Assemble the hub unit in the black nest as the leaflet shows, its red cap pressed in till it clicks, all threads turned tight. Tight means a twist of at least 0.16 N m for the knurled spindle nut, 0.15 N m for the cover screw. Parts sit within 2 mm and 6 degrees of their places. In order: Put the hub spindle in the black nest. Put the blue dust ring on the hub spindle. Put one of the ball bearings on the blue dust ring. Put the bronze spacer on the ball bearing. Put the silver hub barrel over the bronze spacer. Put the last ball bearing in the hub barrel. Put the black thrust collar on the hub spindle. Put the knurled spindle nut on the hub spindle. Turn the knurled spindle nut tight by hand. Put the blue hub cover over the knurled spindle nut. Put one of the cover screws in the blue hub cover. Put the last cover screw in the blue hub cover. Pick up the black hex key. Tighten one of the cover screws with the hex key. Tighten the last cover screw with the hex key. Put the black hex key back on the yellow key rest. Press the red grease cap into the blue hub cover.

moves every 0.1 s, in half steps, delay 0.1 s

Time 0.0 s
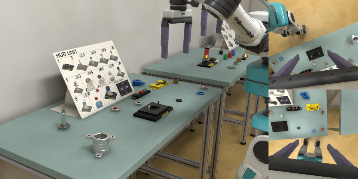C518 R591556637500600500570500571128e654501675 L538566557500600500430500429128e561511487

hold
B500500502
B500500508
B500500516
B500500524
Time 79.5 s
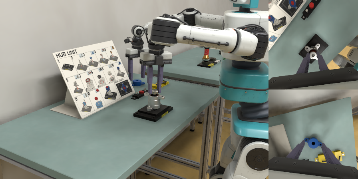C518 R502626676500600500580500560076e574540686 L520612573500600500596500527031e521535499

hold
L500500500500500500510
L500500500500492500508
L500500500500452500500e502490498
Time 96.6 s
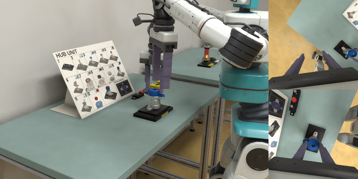C518 R520611574500600500593500463051e553521637 L520579499500600500472500596081e563537443

hold
R500500500
R500496500
R500482500
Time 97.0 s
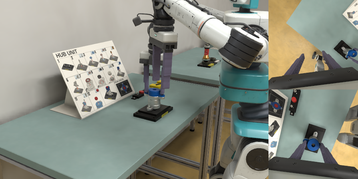C518 R520611574500600500593500463062e553521637 L520579499500600500472500596081e563537443

R497466507
R487460537
R476464572
R468480594
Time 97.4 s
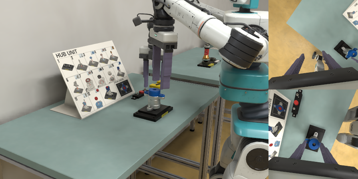C518 R518604579500600500593500463062e556518644 L520579499500600500472500596081e563537443

R463502601e515502564
R463522603
R463532601
R466546596
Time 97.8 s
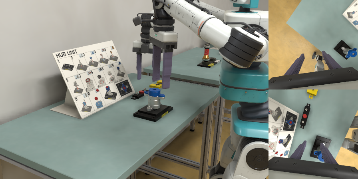C518 R510606602500600499593500463062e559521658 L520579499500600500472500596081e563537443

R469556590
R471568579
R474572566
R485558546
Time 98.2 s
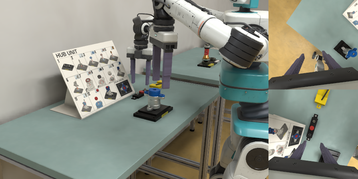C518 R504619620501600499593499463062e560530666 L520579499500600500472500596081e563537443

R491540526
R496520509
hold
hold
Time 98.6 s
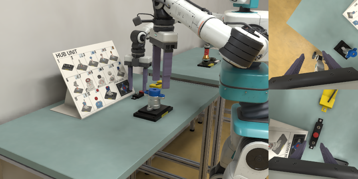C518 R502626626500600500593500463062e560533667 L520579499500600500472500596081e563537443

R500498500
hold
hold
R500508500500500500460
R500518500500502500500
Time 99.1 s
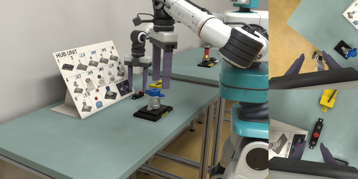C518 R502627626500600500593500463062e560534667 L520579499500600500472500596081e563537443

R502522500500504500500
R502520500500504500500
hold
R500504498
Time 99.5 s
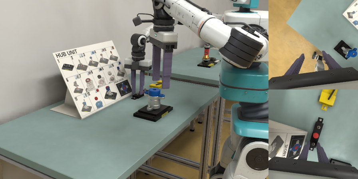C518 R502631626500600500592500460022e559536666 L520579499500600500472500596081e563537443

hold
R500500500
hold
hold
R500500500500500500478
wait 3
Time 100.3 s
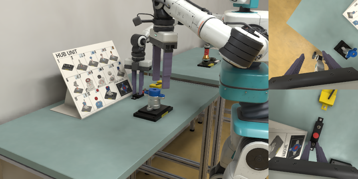C518 R502631625500600500592500460022e559536666 L520579499500600500472500596081e563537443

hold
hold
R500494500
R500484500
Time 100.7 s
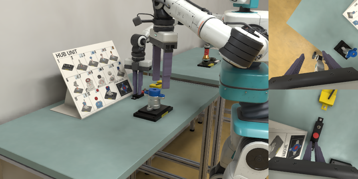C518 R502630625500600500592500460012e559535666 L520579499500600500472500596081e563537443

R502468498500496500500e501476496
R505454493500490500500
R509436482502474500500
R516418466502454500500
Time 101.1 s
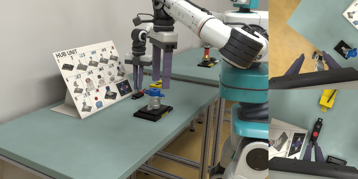C518 R503620623500600500595500470012e560529666 L520579499500600500472500596081e563537443

R525410450500442500500
R532416436500436498500
R536428424500432498500
R540442415500430498500
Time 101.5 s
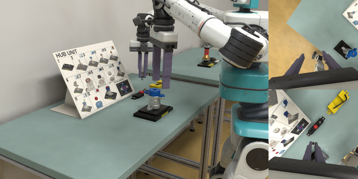C518 R510602610499600500598501518012e561521663 L520579499500600500472500596081e563537443

R545458407500430500500
R548472403500432500500e486482450
R549488398500432498500e482490442
R549502398500432498500
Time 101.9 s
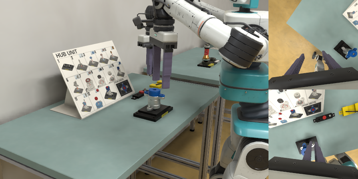C518 R520595588500600500575500566012e558517652 L520579499500600500472500596081e563537443

R544522406500436500500
R540542415498442500500
R532550435498454500500
R517544464498474500500
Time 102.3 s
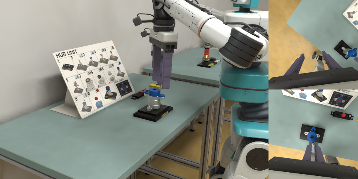C518 R528603570500600500540500592012e553522639 L520579499500600500472500596081e563537443

R505530487498488500500
R501514496
R500502500500500500500
hold
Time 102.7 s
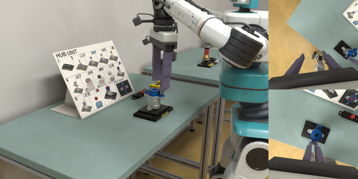C518 R529607568500600500535500594012e552525638 L520579499500600500472500596081e563537443

hold
R500502502
R500506502
R498512502
R498516500
R500516500
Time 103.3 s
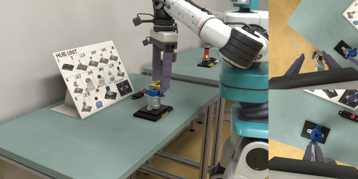C518 R529609568500600500535500594012e552526638 L520579499500600500472500596081e563537443

R502514500
R500508500
R500504500500504500500
R498504500500520500500
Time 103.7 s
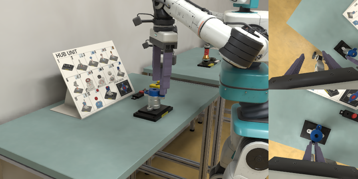C518 R529611568500600500536500593012e552527638 L520579499500600500472500596081e563537443

R498504498500536500500
R498502498500544500500e503488495
R498502500500544500500
R498504500500536500500
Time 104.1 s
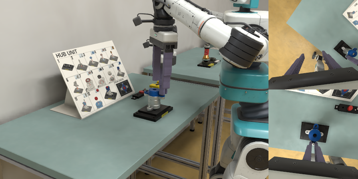C518 R529611568500600500559500581012e552525637 L520579499500600500472500596081e563537443

R498504500500526500500
R498502500500514500500
hold
R500502500500502500500
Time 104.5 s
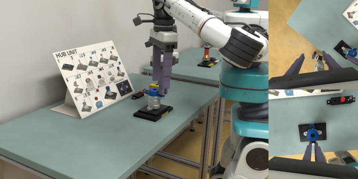C518 R529611568500600500571500570012e552524637 L520579499500600500472500596081e563537443

hold
hold
R500502500500500500510
hold
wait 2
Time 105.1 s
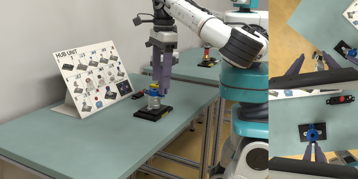C518 R529611568500600500572500569012e552524637 L520579499500600500472500596081e563537443

hold
hold
R500496502
R498480502
